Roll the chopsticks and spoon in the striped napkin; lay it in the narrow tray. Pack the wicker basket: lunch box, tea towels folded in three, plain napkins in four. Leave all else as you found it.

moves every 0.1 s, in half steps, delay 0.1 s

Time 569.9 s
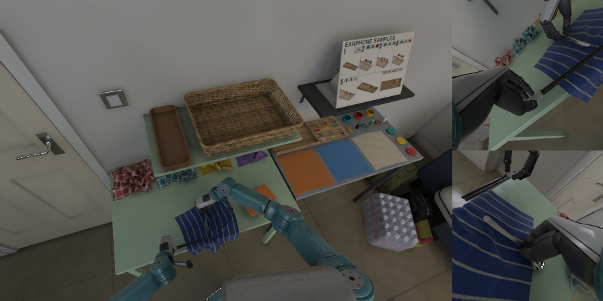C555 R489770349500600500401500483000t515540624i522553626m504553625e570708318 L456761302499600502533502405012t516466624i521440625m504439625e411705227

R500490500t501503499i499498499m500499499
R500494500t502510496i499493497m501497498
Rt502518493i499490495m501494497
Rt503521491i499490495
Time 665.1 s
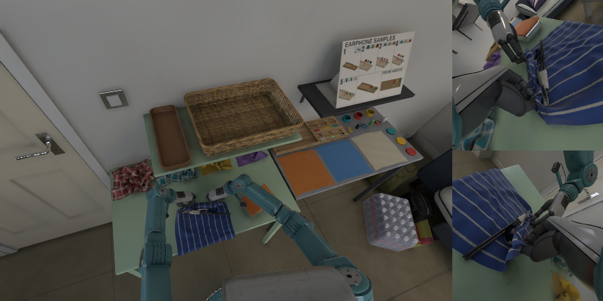C555 R502768362492599515401494484000t515547621i521557625m504552622e582716315 L468772357503600501410503457018t516466622i521435624m504432624e455702283

Lt499509502i500497501m500500501
Lt499507501i500502500
L496508496t500502501i500506500m500504500
Lt500495499i500504499m500502499
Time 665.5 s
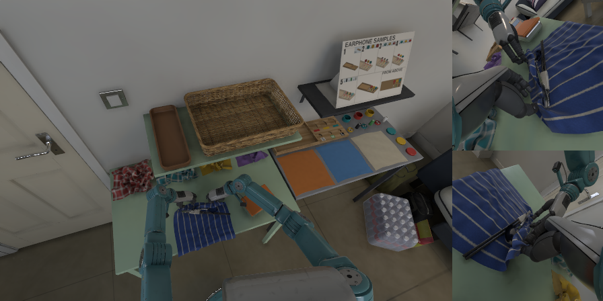C555 R502768362492599515401494484000t515547621i521557625m504552622e582716315 L468772357503600501410503457029t515474624i521429626m504430626e455702283

Lt501489498i500506498m500503498
Lt501487497i500507498m500504498
Lt501488497i500506498
Lt501487496i499508498m500505499
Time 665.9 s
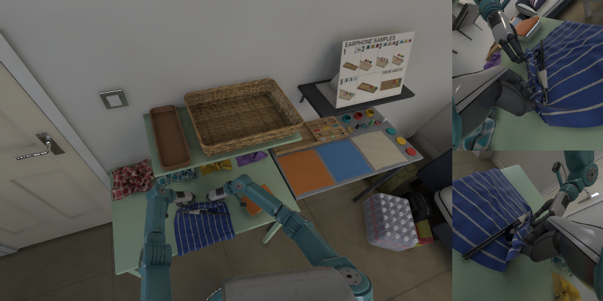C555 R502768362492599515401494484000t515547621i521557625m504552622e582716315 L467772357503600501410503457012t516463622i521437624m504435624e455702283

L500502498
Lt500493498i500506499m500503500
Lm500503500
Lt500497499m500502500
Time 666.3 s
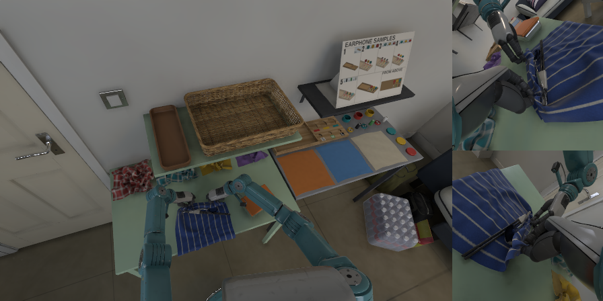C555 R502768362492599515401494484000t515547621i521557625m504552622e582716315 L467772356503600501410503457000t516455620i521441623m504439623e455703283

Lt500494498i500506498m500503499
L498502500t500495499i500506499m500502500
Lt501490496i499510497m500504499
Lt502489495
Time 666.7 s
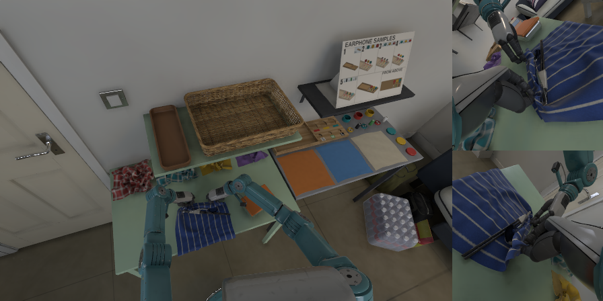C555 R502768362492599515401494484000t515547621i521557625m504552622e582716315 L467772357503600501410503456000t516454620i521441624m504442623e455702283

Lt502490496m500503500
Lt502486494i499513496m500503500
Li499513495m500503499
L498502500t503484493i500515495m500503499
Lt503483492i500515494m500503499
Lm500503499
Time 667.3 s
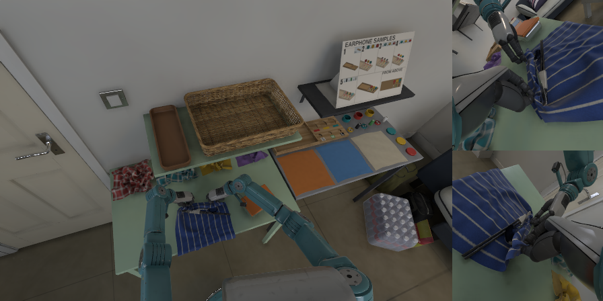C555 R502768362492599515401494484000t515547621i521557625m504552622e582716315 L467772356503600501410503457000t515453620i521442624m504446622e455702283

Li498515494m501504499
L498500498502498502500
L498496498506498504500
L498490494512496504500t504484492i499515494m500504498
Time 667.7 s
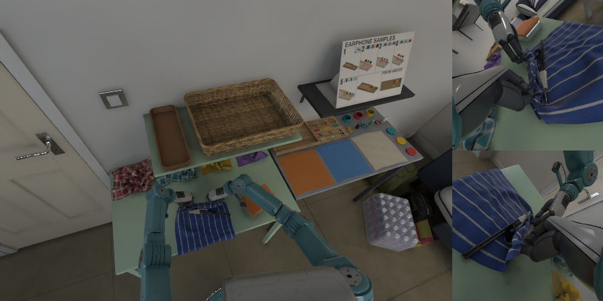C555 R502768362492599515401494484000t515547621i521557625m504552622e582716315 L467772357503600502410503456000t514451620i521444624m505447623e454704282

L498484492518494506500
L498482490518494506500
L498484492516496506500i498515493m500504498
L500490496512498502500
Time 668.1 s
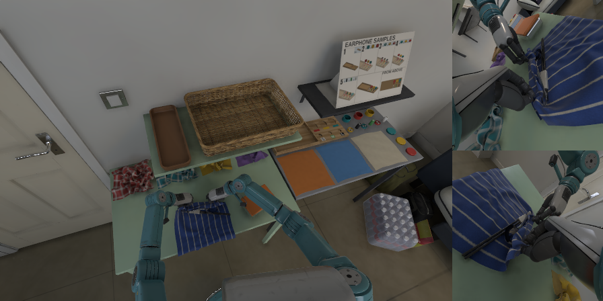C555 R502768362492599515401494484000t515547621i521557625m504552622e582716315 L466769355498599513412504453000t514451620i522444624m504447623e449715271

hold
Lt505484492
hold
hold
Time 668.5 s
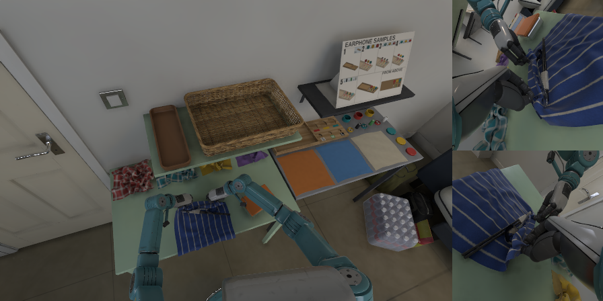C555 R502768362492599515401494484000t515547621i521557625m504552622e582716315 L466768355497598518412506453000t513451620i520444624m504447623e447718268

R500494498504500502500 L500492498502500502500
R502486498508500502500 L500484498506500504500m501505498
R502480496510500504500 L500480496510500504500
R502478496512500504500 L500478496512500504500i500516493
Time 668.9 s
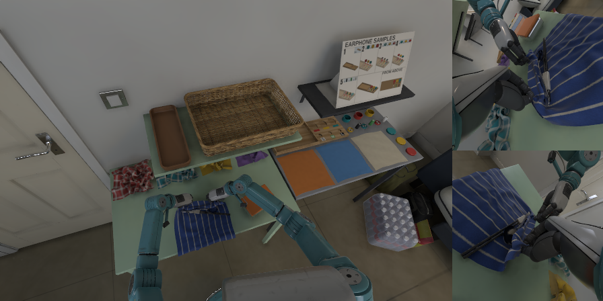C555 R502766362491598519402494484000t515547621i521557625m504552622e584716314 L466766355495598521412506453000t513451620i520444624m504447623e447719266

R502480496514500504500 L500478494514500504500
R502482494514500506500 L502480494514500506500
R504486492514500506500 L504484490514500506500
R506488488514500506500 L506488484514500504500
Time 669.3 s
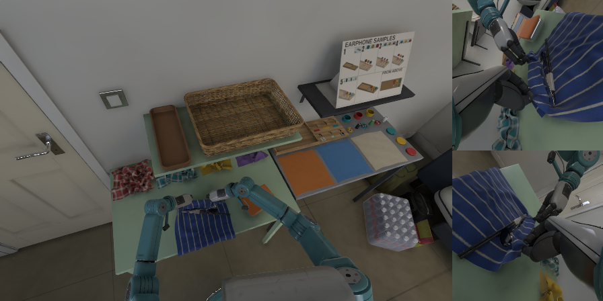C555 R502762361487595528402492483000t515547621i521557625m504552622e589718313 L466761354492595531412508454000t513451620i519444624m505447624e445722261

R506492482514500504500 L505490478516500504500
R505494478514500504500 L507492474516500506500
R509496478514500506500 L507496472514500506500
R509498476514500506500 L509498472514500504500
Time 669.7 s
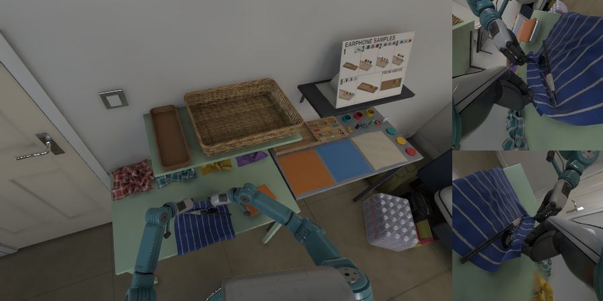C555 R503760357484591538402491482000t515547621i521557625m504552622e594721310 L467759350489590541411510454000t513451620i519444624m505447624e443726253

R509502476514500506500 L509502472514498504500
R507506476514502506500 L509506472514498504500
R507510476512502506500 L509510472514498504500
R507512476512502506500 L509514474512498504500
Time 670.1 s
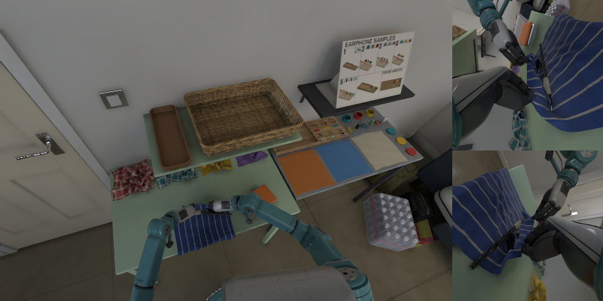C555 R505760353481586548402488482000t515547621i521557625m504552622e600725305 L469759344486585550412512455000t513450620i519444624m505447624e442730243

R507516476510504506500 L507518476512498502500
R507516478510504506500t503518491 L508518480512496502500
R508518482510502506500 L506518482510496502500
R506518486510502506500 L506520484510498502500
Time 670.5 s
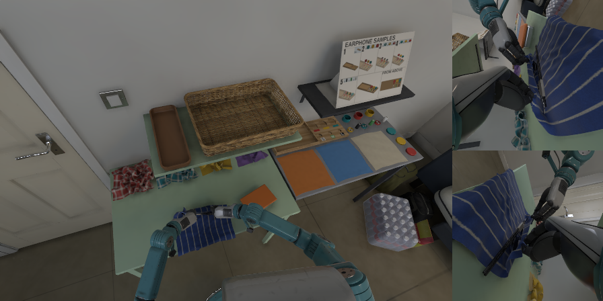C555 R506763348478581555403485483000t515547621i521558625m504552622e604729298 L471763339483580557413514454000t513450620i519444624m505447624e444734234

R504518486508504506500 L504522484510498500500
R504518486508504506500 L504520486510498500500
R504516490506502504500 L502516488508498502500
R504512494504502502500 L502512492504498502500
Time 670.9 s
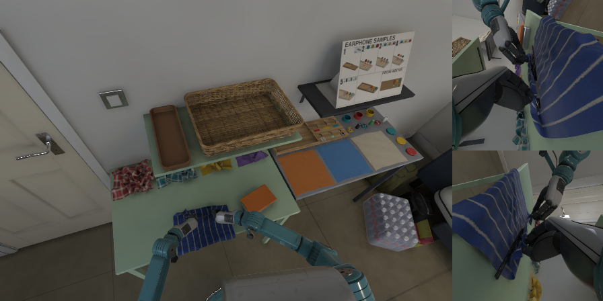C555 R507767345476576560403482484000t515547621i521558625m504552622e606732291 L471766336482576562413518454000t513450620i519444624m505447624e445735228

R502508496 L502508496502498500500
hold
hold
hold
hold
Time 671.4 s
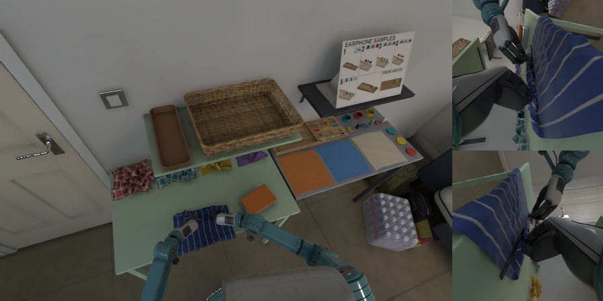C555 R508768345476576561403482485000t515547621i521558625m504552622e607733289 L472768336481575563414518453000t513450620i519444624m505447624e446736226

hold
hold
hold
hold
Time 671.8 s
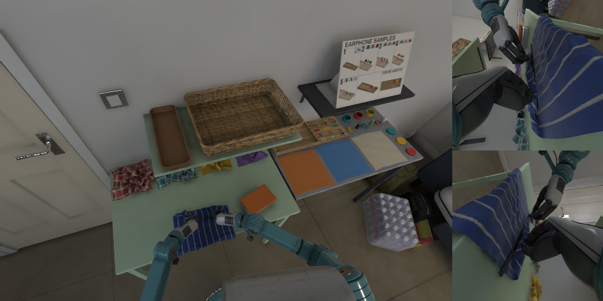C555 R508768345476576561403482485000t515547621i521558625m504552622e606733289 L472768336481575563414518453000t513450620i519444624m505447624e446736226

hold
hold
hold
hold
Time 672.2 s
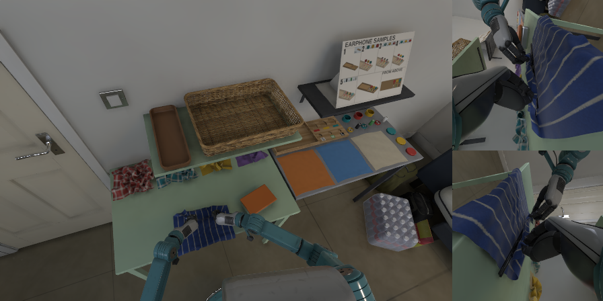C555 R508768345476576561403482485000t515547621i521558625m504552622e606733289 L472768336481575563414518453000t513450620i519444624m505447624e446736226

hold
hold
hold
hold
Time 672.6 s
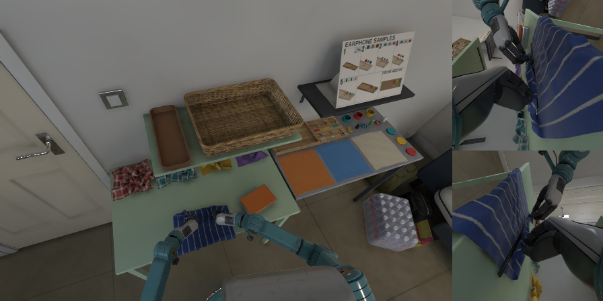C555 R508768345476576561403482485000t515547621i521558625m504552622e606733289 L472768336481575563414518453000t513450620i519444624m505447624e446736226

hold
L500504500
R500502498 L500506500
Rt502512495i500486495m500499500 Lt504490496i501512495m500503498
Rt501498501i500495499m500504502 Lt503504501i501504499m500498500
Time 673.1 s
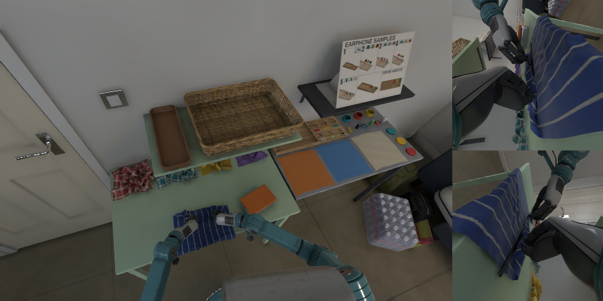C555 R508768344476576561403482485000t515547621i521558625m504552622e607733289 L472768336481575563414518453000t513451620i520444624m505447624e446736226

Rt500489503i500501500m500507503 Lt502514504i501498501m500495502
Rt500488503 Lt502516504i500497501m500495502
Rt500488502i500502500 Lt502515504i500496501
Ri500503500m500503500 Lt500507501i500496500m500497500
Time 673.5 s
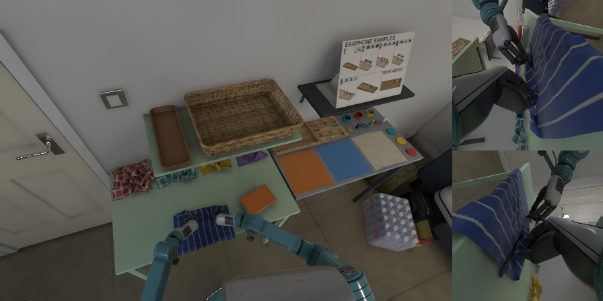C555 R508768344476576561403482485006t515537624i521558625m504558625e606733289 L472768336481575563414518453006t515463624i521442625m504442625e446736226

Rt500497500 Lm500497500
hold
hold
Rt500498500i500503500m500503500 Lt500502500i500498500m500498500
hold
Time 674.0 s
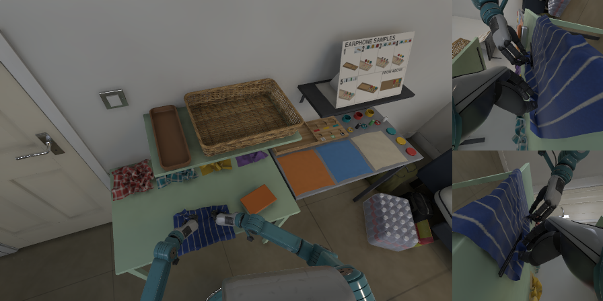C555 R508768344476576561403482485013t515532624i521561625m504561625e606733289 L472768336481575563414518453014t515468624i521439625m504439625e446736226

hold
hold
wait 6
R502486500t500498500i500502500m500501500 L498488498t500502500i500498500m500498500
R502474500t500497500i500503500m500503500 L498476498t500503500i500497500m500497500
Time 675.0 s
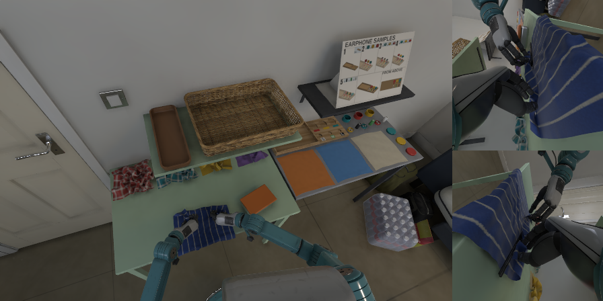C555 R508768344476576561403482485018t515531624i521563625m504563625e606733289 L472768336481575563414518453017t515470624i521437625m504437625e446736226

R502470500 L498470498m500497500
R504472498t500497500i500502500m500503500 L498470498t500502500i500497500m500497500
R506482496498502502500 L498480494498496498500
R504490494494508504500t500498500i500502500m500502500 L498490490498492494500t500502500i500498500m500498500
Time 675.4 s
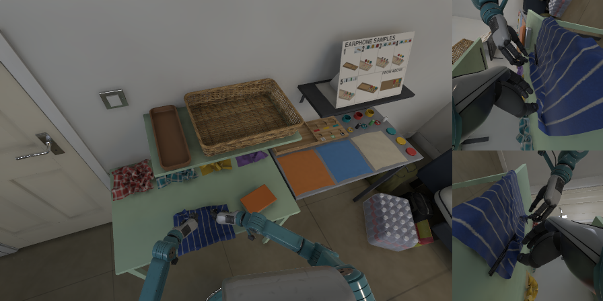C555 R508763344476576561403482485024t515528624i521566625m504566625e608733290 L471763335481575563414518453024t515472624i521434625m504434625e445735225

R504494490490514506500m500501500 L500494484498486488500
R506494484486520508500t500498500m500501500 L500494480496482484500t500502500i500499500m500499500
R508496482484524510500 L501494478494478480500m500499500
R508496480484526514500i500501500m500501500 L501496476495474478500t500502500i500498500m500499500
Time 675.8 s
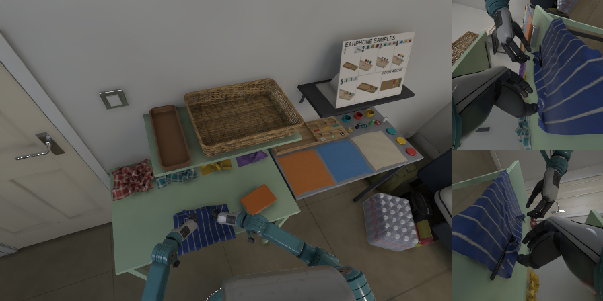C555 R510761342479579558403477495027t515526624i521568625m504568625e607735285 L471761332481578560420523445027t515474624i521432625m504432625e448737222

R510496480484528516500m500501500 L499498474497472478500m500499500
R511498478484528518500t500499500i500502500m500502500 L499496474497472476500m500499500
R509498478484528520500 L499496472499472474500m500499500
R509498478486528520500t501498500 L499498472501472474500t501502500i500499500m500498500
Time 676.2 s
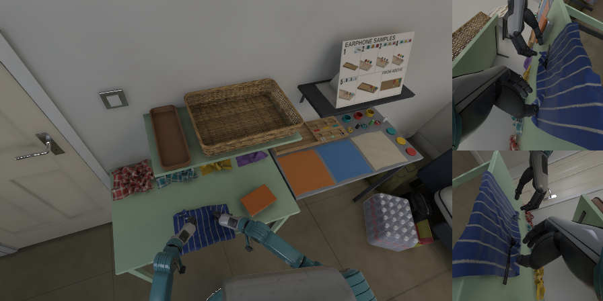C555 R512760337480583552407466518030t515525624i521569625m504569625e604739272 L471760326484583554437534430030t515476624i521430625m504431626e458740215

R511498476486526520500e488506432 L499500470503472476500e539500455
R511500476489526522500i500501500m500501500e497502438 L501500470505474476500i500498500e527496453
R511500476491526524500t500499500e499500436 L501500468507474476500t500501500i500499500e525492449
R511500474493526524500t500498500i500502500m500502500e494496430 L501500468509474476500t500501500i500498500m500499500e529490449
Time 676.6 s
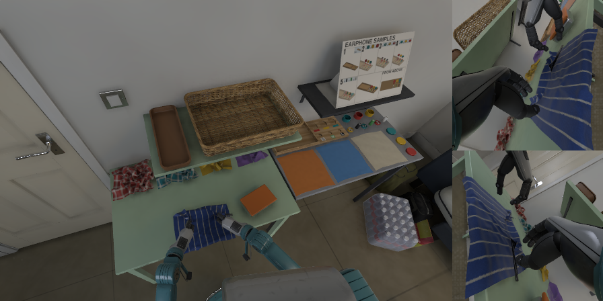C555 R514760332476585548419455539033t515523624i521570625m504571625e601741257 L471760320489584553460545420033t515477624i521429625m504429626e466740205

R511500474497524526500 L501500468513476478500i500499500e527488449
R511502472499522526500 L503502468514480480500t500502500i500499500m500498500e527486449
R511504470501520524500 L503504466516482480500e529484451
R511504474503516522500 L503506466516484484500t500501500e531482455
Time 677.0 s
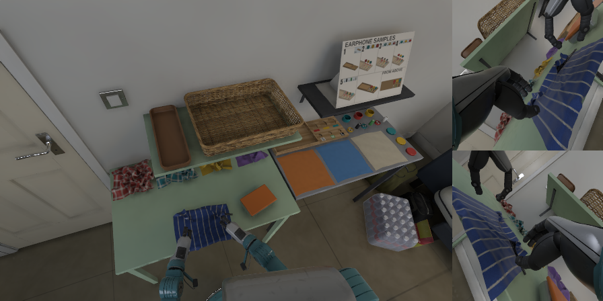C555 R516760327469581549437443554036t515521624i521572625m504572625e599739241 L472760313494581558483557419036t515478624i521428625m504428626e472737194

R508506484500510514500e501488466 L503506478510490490500e519488472
R504502494e520500506 Le508496492
Re531506527
Re535506535
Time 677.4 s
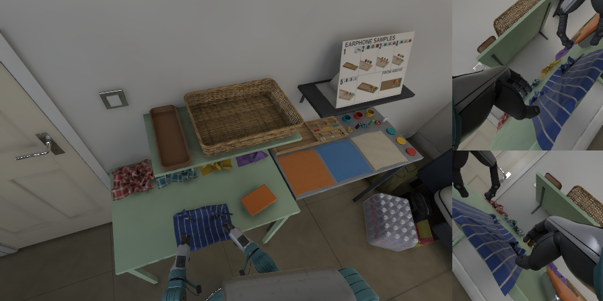C555 R518761323464577552448437558036t515521624i521572625m504573625e599737233 L472761309496577564494564423037t515479624i521427625m504427626e476735188

Re537504541
Re539504547
Re541502555
Re541500563
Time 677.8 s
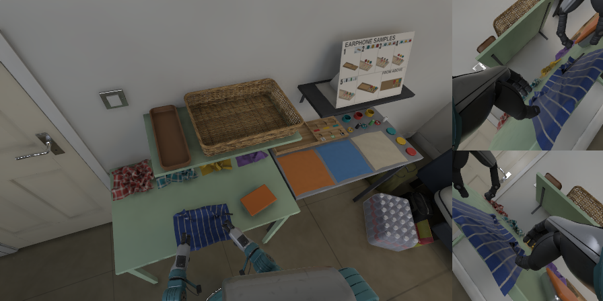C555 R518760323464577552448437558036t515521624i521572625m504573625e606738241 L472761309496577564494563423037t515479624i521427625m504427626e476735188

R502502498502502504500t500499500i500501500m500501500e533496545 L500500496504498498500i500499500
R506506486504508514500e501494472 L502508482510492492500
R509510474507514522500e468490405 L505514468516486488500t500501500
R511518470506514520500e455486393 L505516466518486488500
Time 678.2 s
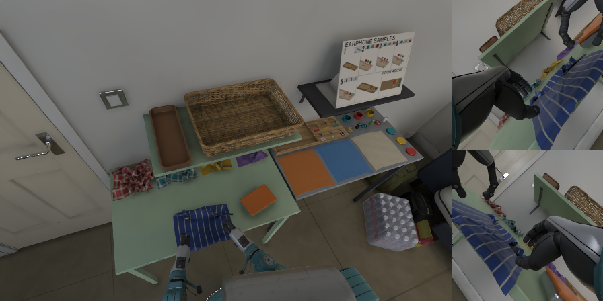C555 R518761322463575555452434558037t515521624i521573625m504573625e612738247 L472761307496575566497566425038t515479624i521427625m504427626e476734186

R511522474506510516500t500499500i500501500m500501500e472486433 L505518472516490492500i500499500m500499500
R508524480504506512500e504496486 L504520480514494494500t500501500
R504522486506504512500e525504527 L502522486514494496500
R504526492508504508500 L500528490510496498500
